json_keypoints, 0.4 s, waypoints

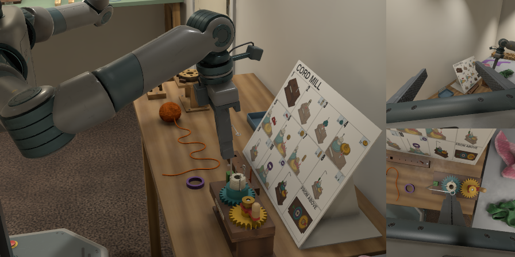R 558 -552 204, 13 0 -99, 2 -100 0, 0. L 499 158 469, 68 -73 -7, -72 -68 12, 128. Base. Camera 320 -1430 727, 17 87 -46, 98 -20 -2
{"right": {"points": [542.2, -552.4, 322.5, 557.8, -541.7, 203.5, 558.1, -562.0, 203.5]}, "left": {"points": [417.6, 246.1, 477.8, 445.6, 107.9, 478.3, 552.4, 208.8, 460.1]}, "base": [0.0, 0.0, 0.000]}

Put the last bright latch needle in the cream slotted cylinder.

{"right": {"points": [543.3, -552.6, 315.9, 558.3, -541.5, 197.0, 558.7, -561.9, 196.9]}, "left": {"points": [417.7, 246.1, 477.9, 445.7, 107.9, 478.3, 552.5, 208.8, 460.1]}}
